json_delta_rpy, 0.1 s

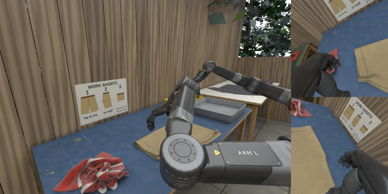R 618 -172 234, -5 7 -100, 82 58 0, 70, tips 15 4 124, 21 89 125, 4 89 125, -13 90 122, -28 92 108. L 528 238 182, 0 0 -100, -91 -42 0, 70, tips 15 -4 124, 21 -89 125, 4 -89 125, -13 -90 122, -28 -91 108. Base. Camera 136 697 491, 71 -66 -26, -68 -73 -3

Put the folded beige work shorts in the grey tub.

{"right": {"position": {"x": 0.0, "y": 1.0, "z": 0.2}}, "left": {"position": {"x": 0.1, "y": 1.1, "z": -0.3}}, "base": {"forward": 0.0, "left": -2.4, "turn_left": 0.3}}
